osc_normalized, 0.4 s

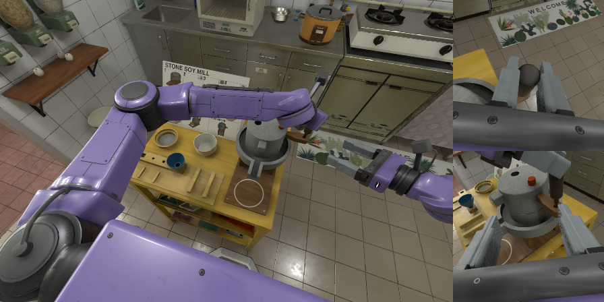R 477 -189 309, 51 80 -31, 84 -54 0, 70. L 590 -117 313, 65 -45 -61, -57 -82 1, 25. Base. Head 18 56. Camera 118 21 725, 53 17 -83, 31 -95 0

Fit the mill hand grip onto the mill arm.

[0.000, 0.000, 0.000, 0.000, 0.000, 0.000, -0.49, -0.001, 0.005, -0.065, 0.000, 0.000, 0.000, 0.99, 0.000, 0.000, 0.000, 0.000, 0.000]
